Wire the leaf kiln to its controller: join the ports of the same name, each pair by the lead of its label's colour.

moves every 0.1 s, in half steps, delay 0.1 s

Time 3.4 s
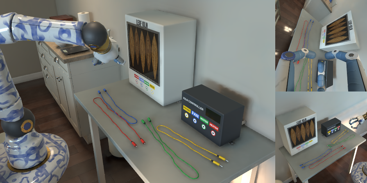C528 R471586485509556582590459518025t500477633i517510633m483510633e384547433

Rt500501499i498499499m502499499 B528512432
Rt500501501i503501501m497501501 B527512436
B523511444
B519509454
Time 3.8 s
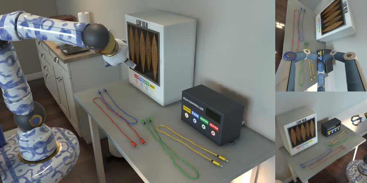C528 R484586476526556578591459499017t500481632i513508631m487508631e388547444

B513506468
B507503483
hold
hold
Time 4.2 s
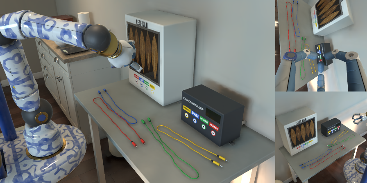C528 R489586471534556575591459489022t500481633i516509632m484509632e391547449

hold
hold
hold
R505504508496498500500
R517518522490494499500
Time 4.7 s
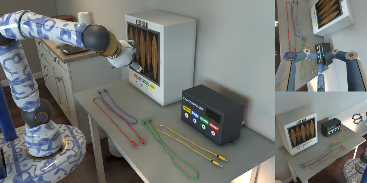C528 R489586471534556575591459489022t500481633i516509632m484509632e391547449

R533536541482490498500e538494536
R547558557474486497500e558496552
R556584572468478500500
R561608582466472502500
